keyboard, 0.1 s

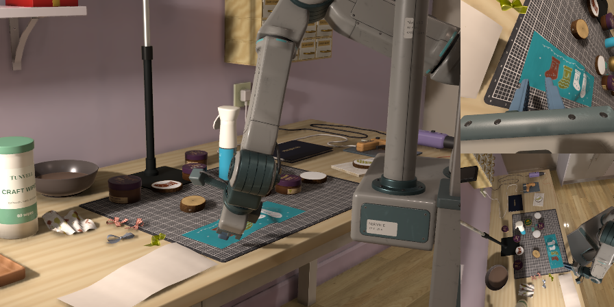R -4 468 1244, -20 70 69, 21 -65 73, 25. Camera 516, 0 25 97, 100 -1 0

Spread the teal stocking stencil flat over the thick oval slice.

> d2 r9 w1 q2
